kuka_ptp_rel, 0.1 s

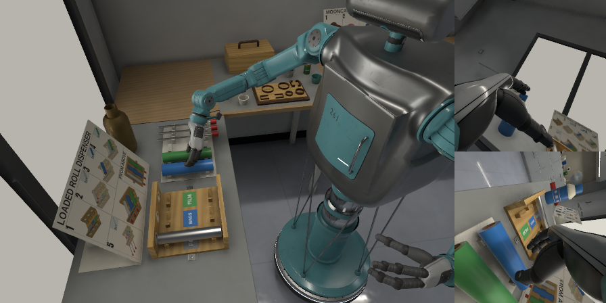R joints 28 46 -27 92 67 -54 -71, 533 -299 872, 46 -17 -87, 25 97 -5, 54, tips 15 13 125, 21 81 126, 4 81 125. L joints -58 21 33 131 -9 37 116, 268 320 1063, 61 -79 -7, -73 -53 -43, 96, tips 15 12 123, 21 -106 124, 4 -106 125. Torso joints 349. Base. Camera 650 472 1660, -24 -66 -71, -93 37 -4

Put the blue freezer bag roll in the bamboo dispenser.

R: PTP_REL {A1 0.14, A2 -0.50, A3 -0.24, A4 -1.09, A5 0.08, A6 0.42, A7 -0.82}
R: GRIP(53.9)
